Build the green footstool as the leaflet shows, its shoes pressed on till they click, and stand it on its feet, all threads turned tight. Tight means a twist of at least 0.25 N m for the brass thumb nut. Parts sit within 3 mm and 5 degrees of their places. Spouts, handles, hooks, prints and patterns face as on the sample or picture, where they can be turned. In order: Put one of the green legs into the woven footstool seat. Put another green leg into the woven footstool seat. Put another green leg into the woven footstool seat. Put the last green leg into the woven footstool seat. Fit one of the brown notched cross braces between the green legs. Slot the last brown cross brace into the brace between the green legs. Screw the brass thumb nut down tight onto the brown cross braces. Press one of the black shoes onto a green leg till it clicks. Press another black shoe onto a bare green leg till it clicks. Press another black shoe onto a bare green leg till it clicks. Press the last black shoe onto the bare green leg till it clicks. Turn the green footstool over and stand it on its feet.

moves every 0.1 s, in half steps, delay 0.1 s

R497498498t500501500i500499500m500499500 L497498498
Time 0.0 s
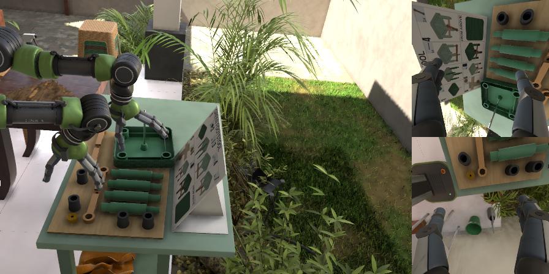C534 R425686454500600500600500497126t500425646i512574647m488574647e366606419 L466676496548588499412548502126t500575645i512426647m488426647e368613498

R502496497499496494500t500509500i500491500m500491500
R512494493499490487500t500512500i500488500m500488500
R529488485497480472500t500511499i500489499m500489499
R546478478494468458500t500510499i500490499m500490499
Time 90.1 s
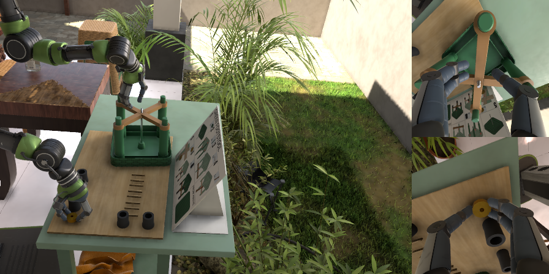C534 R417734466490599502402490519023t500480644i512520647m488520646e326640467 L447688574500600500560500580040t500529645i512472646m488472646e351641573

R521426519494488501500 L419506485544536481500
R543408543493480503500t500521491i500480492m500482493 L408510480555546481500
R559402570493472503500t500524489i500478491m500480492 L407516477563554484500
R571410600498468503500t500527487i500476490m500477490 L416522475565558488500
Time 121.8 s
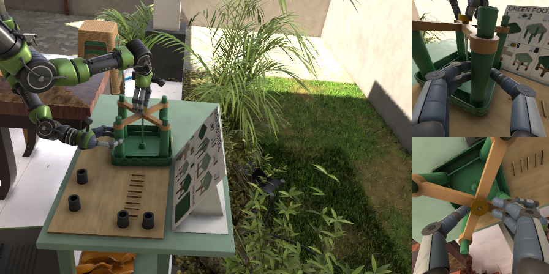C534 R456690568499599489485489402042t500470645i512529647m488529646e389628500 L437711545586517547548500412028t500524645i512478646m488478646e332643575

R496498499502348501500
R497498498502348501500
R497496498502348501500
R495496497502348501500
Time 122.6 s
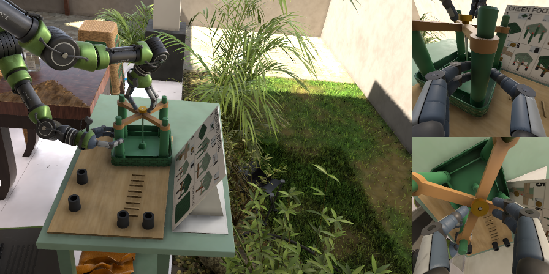C534 R457690568512599499599488488042t500470645i512529647m488529646e403613512 L437711545586517547548500412028t500524645i512478646m488478646e332643575

R494496494499348502500
R494496494499348502500
R494496494499348502500
R497496493497348501500
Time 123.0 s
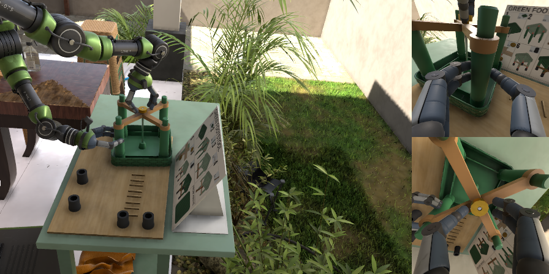C534 R457690568510599506583488555042t500470645i512529647m488529646e404607518 L437711545586517547548500412028t500524645i512478646m488478646e332643575

R497496493497348501500
R499498494498348499500
R499498494498348499500
R499498494498346499500
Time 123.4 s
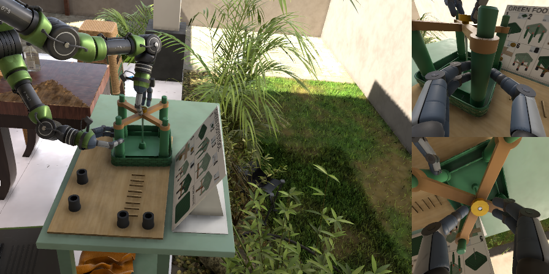C534 R457690568502599511518488598042t500470645i512529647m488529646e399611518 L437711545586517547548500412028t500524645i512478646m488478646e332643575

R499498494497346498500
R498498496497348498500
R498498496499348497500
R499498497499348497500
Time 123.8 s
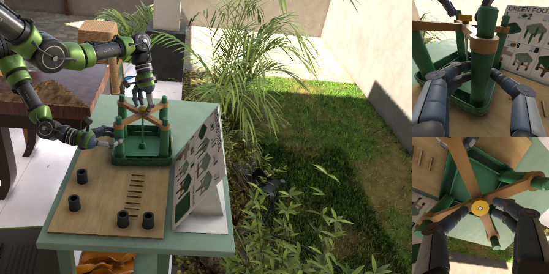C534 R457690568492599508433489573042t500470645i512529647m488529646e391620512 L437711545586517547548500412028t500524645i512478646m488478646e332643575

R499498497499348497500
R499498497499348497500
R500498500499354497500t500504500i500495499m500496500
R501500498502378497500i500495499 Lt500472489i500525488
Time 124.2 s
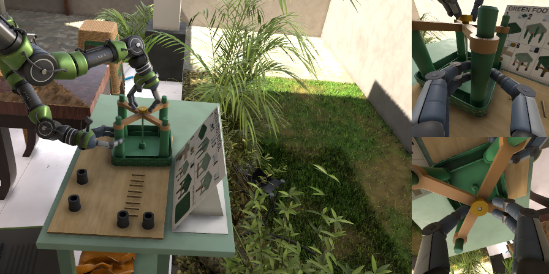C534 R457690568489599500401489502042t500470645i512529647m488529646e386627505 L437711545586517547548500412028t500524645i512478646m488478646e332643575

R501504498502410497500t500504500i500495500m500496500
R501504498502446497500t500504500i500496500m500496500
R499502497501472498500t500504500i500496500m500496500
Rt500504500i500496500m500496500
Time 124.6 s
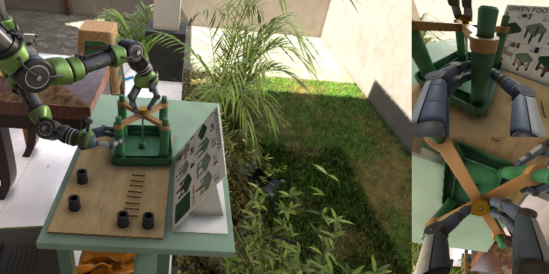C534 R457690569491599495415490449032t500475645i512524646m488524646e385630501 L437711545586517547548500412028t500524645i512478645m488479645e332643575

Rt500504500i500496500m500496500
Rt500499500i500501500m500499500
Rt500511497i500492498m500492498
R498500496500502500500t500522491i500483494m500484494
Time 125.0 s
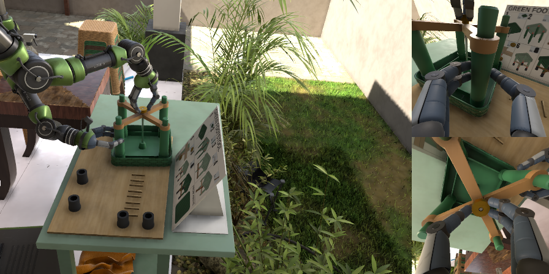C534 R457690569492600494417490445028t500476645i512522647m488521647e385630501 L437711545586517547548500412028t500524645i512479645m488479645e332643575

R498500496500516500500t500530484i500476490m500477490
R498500496500536500500t500529485i500478491
R497498493499570502500t500529486i500477491m500477491
R497498493500600500500
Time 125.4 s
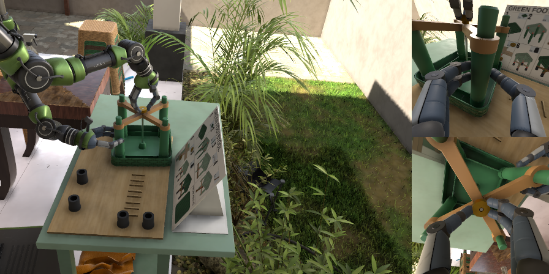C534 R457690569491600495412490453023t500480644i512520646m488520646e385630501 L437711545586518547548500412028t500524645i512479645m488479645e332643576

R497498493500624500500
R499498494501636498500
R499498494501640498500
R499498494499642497500
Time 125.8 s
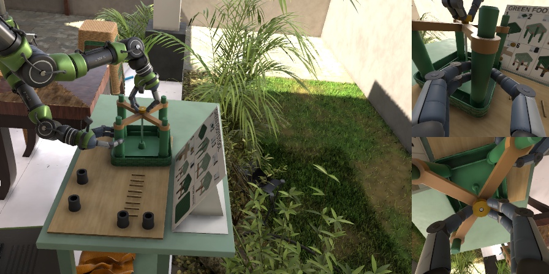C534 R457690568489599502401489513023t500480644i512520646m488520646e386627505 L437711545586518547548500412028t500524645i512479645m488479645e332643576

R496498495498642499500
R498496496498640499500
R498496496498640499500
R497496498498640499500
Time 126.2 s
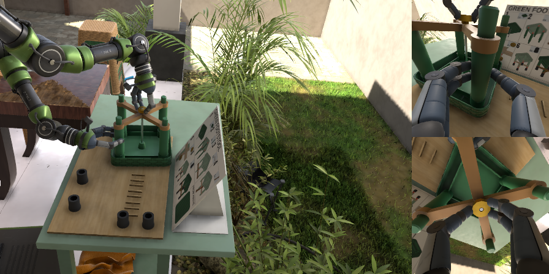C534 R457690568493599509436489576023t500480644i512520646m488520646e390621512 L437711545586518547548500412028t500524645i512479645m488479645e332643575

R497496498500640500500
R495496497499640502500 Li500524490m500523491
R495496497499640502500
R495496497499640502500
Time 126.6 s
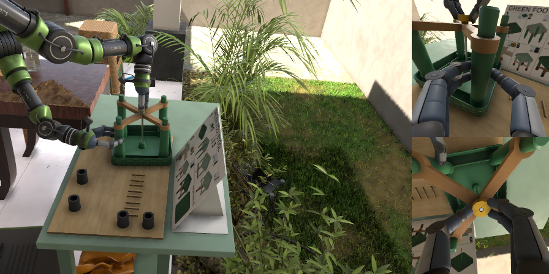C534 R457690568501599511505489599023t500480644i512520646m488520646e397613517 L437711545586517547548500412028t500524645i512479645m488479645e332643575

R497496498500642500500
R497496498502642501500
R497496498502642501500
R497496498502640501500
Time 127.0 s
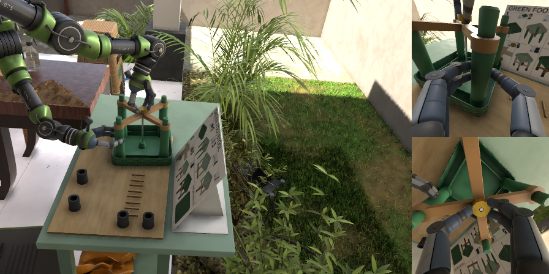C534 R456690568508599508564489576023t500480644i512520646m488520646e404606519 L437711545586517547548500412028t500524645i512479645m488479645e332643575

R497496498502640501500
R498496499502636501500
R497496498503616502500
R497496498503590502500t500527487i500476490m500476490
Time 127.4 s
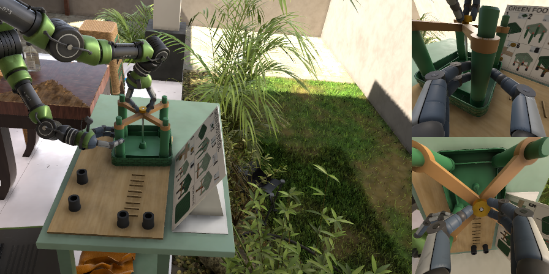C534 R456690568512599499599489506023t500480644i512520646m488520646e404610515 L437711545586517547548500412028t500524645i512479645m488479645e332643575

R497496498503556502500
hold
hold
hold
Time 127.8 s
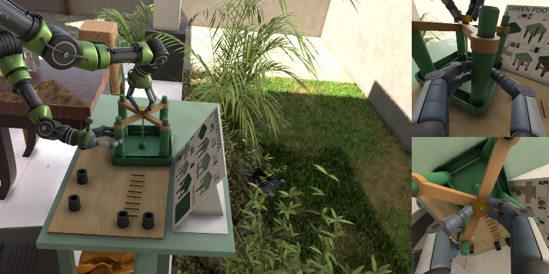C534 R456690568510599497596490475023t500480644i512520646m488520646e402614511 L437711545586517547548500412028t500524645i512479645m488479645e332643576

R497496498501502498500
hold
hold
hold
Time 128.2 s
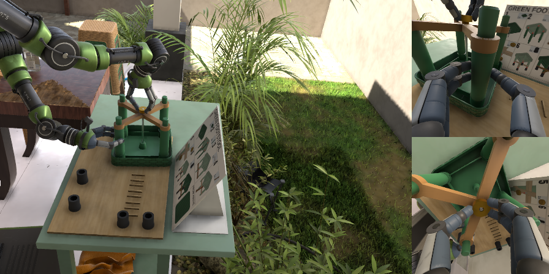C534 R456690568510599497596489474023t500480644i512520646m488520646e402615510 L437711545586517547548500412028t500524645i512479645m488479645e332643576

hold
hold
hold
R497494498
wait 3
R497494498500516500500
R497494498500530500500
R497494498500542500500
R497494498502544501500
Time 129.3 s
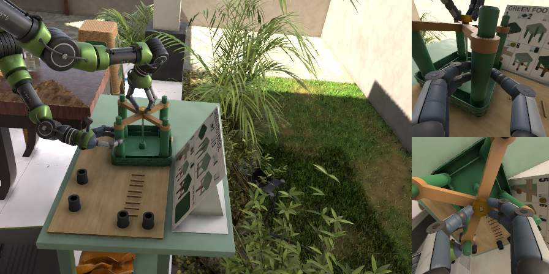C534 R456690568510599497595489472023t500480644i512520646m488520646e401615510 L437711545586517547548500412028t500524645i512479645m488479645e332643576

R497494498502534501500
hold
R497494498501510498500
hold
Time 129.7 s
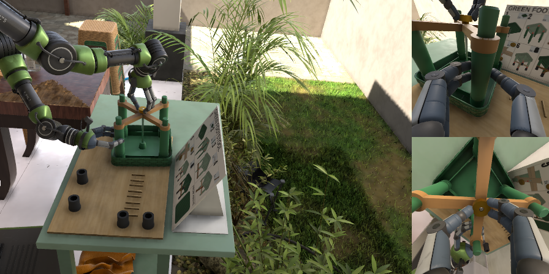C534 R456690569509599495587490452023t500480644i512520646m488520646e400617508 L437711545586517547548500412028t500524645i512479645m488479645e332643576

hold
R497494498500502500500
hold
hold
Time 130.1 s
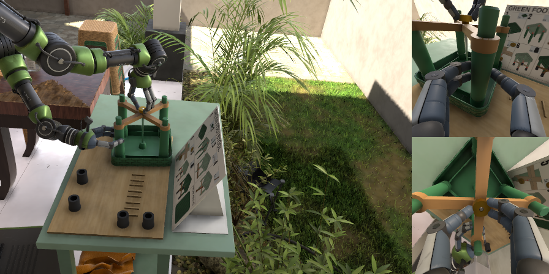C534 R456690569509599495586489451023t500480644i512520646m488520646e400618508 L437711545586517547548500412028t500524645i512479645m488479645e332643576

hold
R497494498500510500500
R497494498500520500500
R497494498501528498500t500527488i500476489m500475489
R497494498501530498500 Lt500471487i500523490m500522491
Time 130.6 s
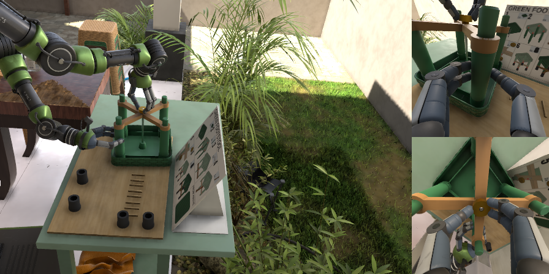C534 R456690569509599494585489448023t500480644i512520646m488520646e400618508 L437711545586517547548500412028t500524645i512479645m488479645e332643576

R497494498503524499500
hold
hold
R498494496500504500500
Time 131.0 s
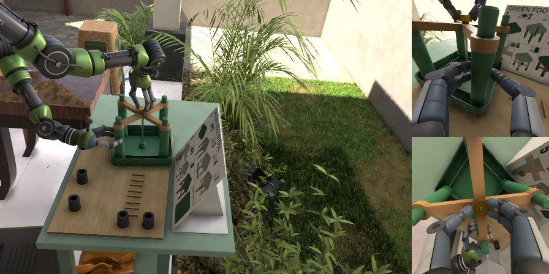C534 R456690569508599494577490438023t500480644i512520646m488520646e398620506 L437711545586517547548500412028t500524645i512479645m488479645e332643576

hold
hold
hold
R497494498500512500500
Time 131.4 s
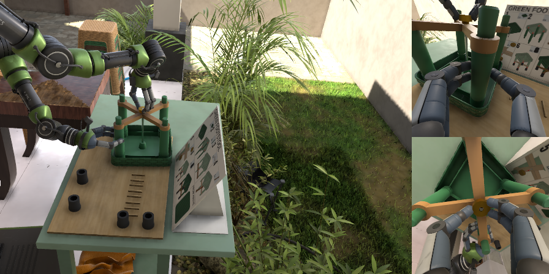C534 R456690569508599494577490437023t500480644i512520646m488520646e398620506 L437711545586517547548500412028t500524645i512479645m488479645e332643576

R497494498500520500500
R498496499500528500500
R498496499500530500500
R497496498501524498500
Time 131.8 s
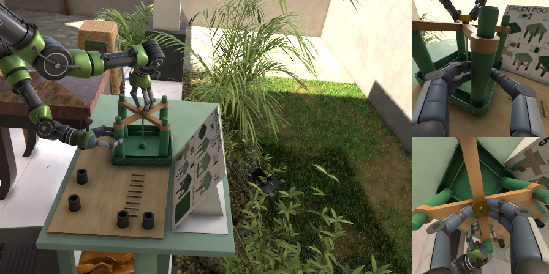C534 R456690569507599493571490430023t500479644i512519646m488520646e398620506 L437711545586517547548500412028t500524645i512479645m488479645e332643576

hold
hold
R497494498500504500500
hold
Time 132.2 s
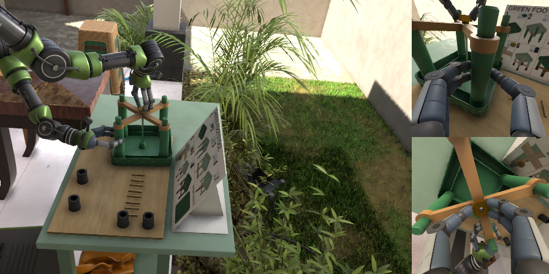C534 R456690569507599492565489425023t500480644i512519646m488520646e397622505 L437711545586517547548500412028t500524645i512479645m488479645e332643576

hold
R497496498500516500500
R497496498500530500500
R497496498500542500500
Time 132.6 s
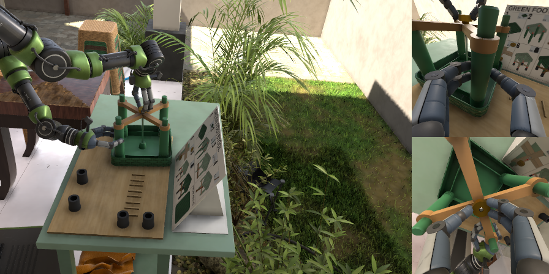C534 R456690569507599492563490423023t500480644i512519646m488520646e397621505 L437711545586517547548500412028t500524645i512479645m488478645e332643576

R497494498501546498500
R497494498501536498500
hold
hold
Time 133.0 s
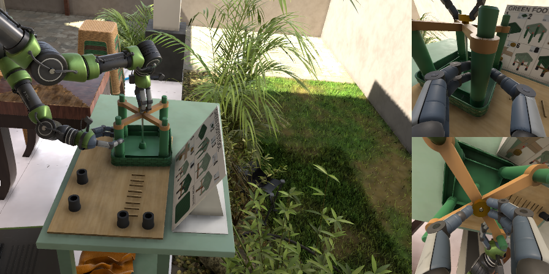C534 R456690569505599491546490412023t500480644i512519646m488520646e395624503 L437711545586517547548500412028t500524645i512478645m488478645e332643576

R497496498500506500500
hold
hold
R498496496500512500500
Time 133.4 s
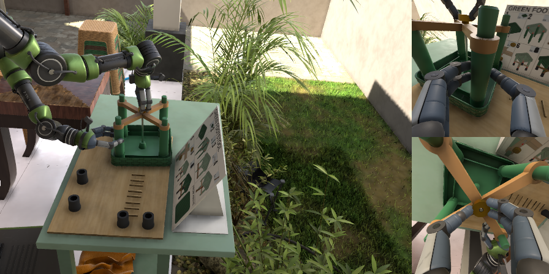C534 R456690569505599491544490411023t500480644i512519646m488520646e394624503 L437711545586517547548500412028t500524645i512478645m488478645e332643576

R498496496500520500500
R498496496500530500500
R497496498500532500500
hold
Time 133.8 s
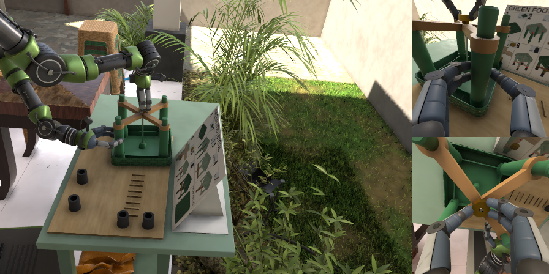C534 R457690569503599491536490407023t500480644i512519646m488520646e394624503 L437711545586517547548500412028t500524645i512478645m488478645e332643576

Rt500526488i500477490m500474488
R497496498499508497500
hold
hold
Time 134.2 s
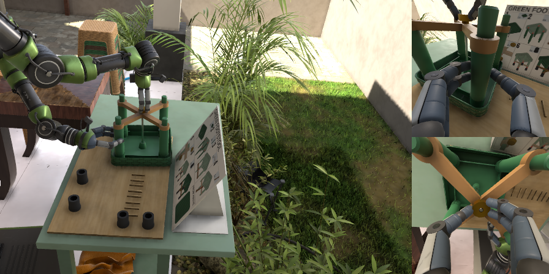C534 R457690569503599490529490405022t500480644i512518645m488520646e393625502 L437711545586517547548500412028t500524644i512478645m488478645e332643576

hold
Rt500520492i500483493m500480491
Rt500507498i500494498m500493498
Rt500499500i500501500m500501500
Rt500498500i500502500m500501500
Rt500497500i500503500m500502500
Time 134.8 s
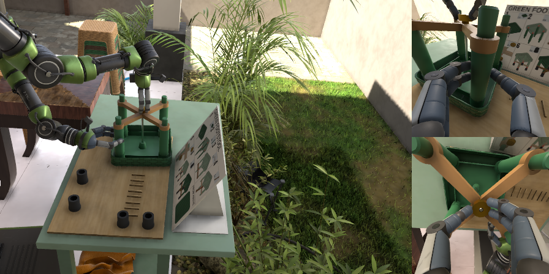C534 R457690569503599490528490405026t500478645i512520646m488522647e392625502 L437711545586518547548500412028t500524644i512478645m488478645e332643576

Rt500496500i500503500m500503500
Rt500491500i500510500m500509500
Rt500493501m500508500
Rt500495501
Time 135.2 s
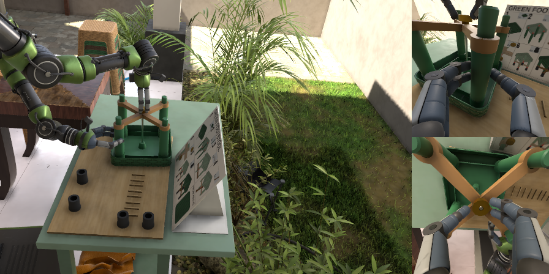C534 R456690569504599490527489404039t500471645i512527646m488528647e392626502 L437711545586518547548500412028t500524644i512478645m488478645e332643575

hold
R498498496
R498496496t500499500
R498494496 Lt500478492i500518494m500518494
R498484496 Lt500492498i500506498m500506498
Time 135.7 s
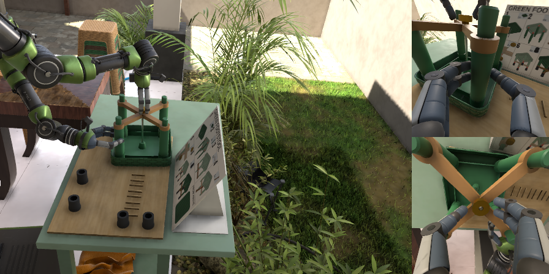C534 R456690569504599490527489404046t500468646i512531646m488531647e392626502 L437711545586518547548500412028t500524644i512478645m488478645e332643575

R493472493502500501500 Lt500501500i500499500m500499500
R481458478503500502500 L497498498t500502500i500498500m500498500
R464452457506502506500 L493498496t500503500i500497500m500497500
R441456425509502508500 L483496489t500503500i500497500m500496500
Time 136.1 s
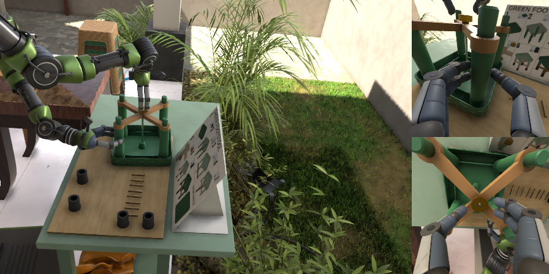C534 R456686568503599491527490404047t500467646i512531646m488531647e391626501 L437711545586518547548500412033t500526645i512476646m488476646e332643575

R422464401509504508500 L471492483500498500500t500510500i500491500m500491500
R409474380510504507500 L454488479491496503500i500491501m500491501
R402480368508506506500 L441482480477492506500t500506501
R397482365506506502500 L436476491456486512500
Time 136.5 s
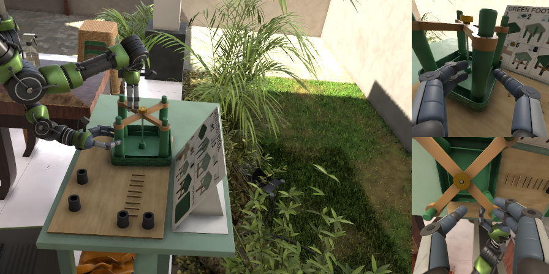C534 R446680556500600495526496403047t500467646i512531646m488531647e381635490 L434710543586518548549499413048t500534645i512469646m488469646e330643577

R395480366504508501500 L439472505440480518500
R393476367503508499500 L446466517428474522500i500499500
R394474370503508499500 L454462522422468523500t500499500i500501500m500501500
R396472374503510499500 L463456523421462525500t500495499i500504500m500503500
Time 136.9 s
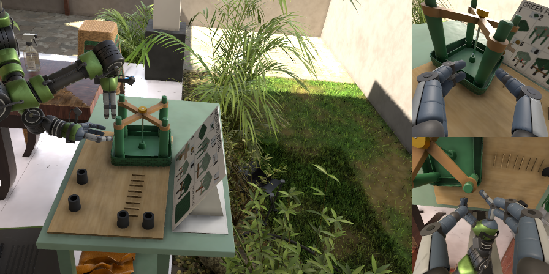C534 R432678538499600499523499403047t500467646i512531646m488531647e363642475 L425707543581534548555484418053t500536646i512466647m488466646e323642586

R402474383501510498500 L472454525422458523500t500499499i500501500m500501500
R420478404501510498500 L477452523424456524500t500499500
R440484427 L483450522424452524500
R464492457 L487450520426450525500
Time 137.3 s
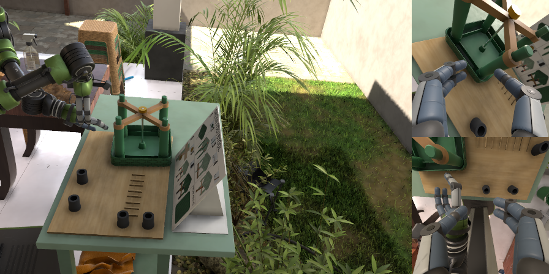C534 R416673518500600501517501401047t500467646i512531646m488531647e343642464 L419701548563566540575461447050t500534645i512467647m488467647e316640593

R482496476497502501500 L492448519429448525500
L495448516429450525500
L500446512429450525500
R498500496500500500500 L502444508427450526500
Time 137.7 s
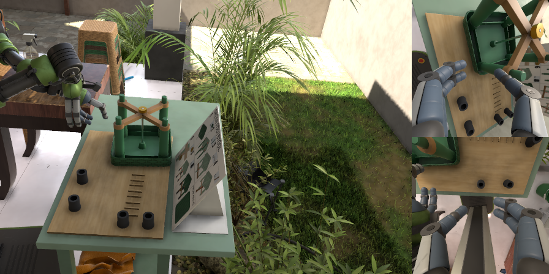C534 R411672513500600500516500401047t500467646i512531646m488531647e338642462 L417694551546585527589458480050t500534646i512467647m488467647e310639593

L505440503427450526500
L507436500426452528500
L512432496425456527500
L513424494422460528500
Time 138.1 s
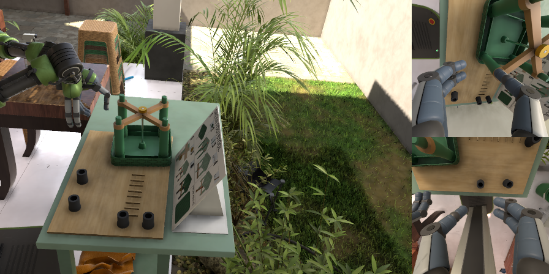C534 R411672512500600500515500401047t500467646i512531646m488531647e338642462 L418685552527596497594474524050t500534646i512467647m488467647e309639588

L518416490420464526500
L519408489417468527500
L519400489416474526500
L517392489414478525500
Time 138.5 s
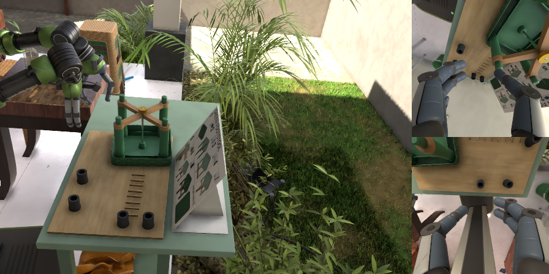C534 R411672513500600500515500401047t500467646i512531646m488531647e338642462 L420675551518592466589500546050t500534646i512467647m488467647e312641580

L515384491414484525500
L512380493412490524500
L508376496411494525500
L503378499410498527500
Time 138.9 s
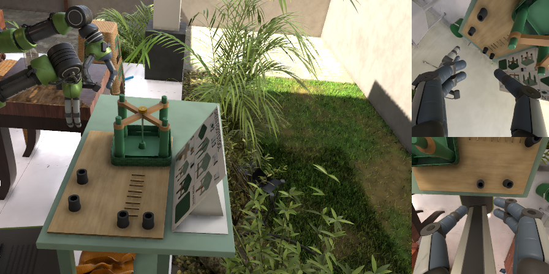C534 R411672512500600500515500401047t500467646i512531646m488531647e338642462 L423656548513566426579538548050t500534646i512467647m488467647e321642575

L499378502412502528500
L497384505414504532500
L494392508415508535500
L495402511418508537500
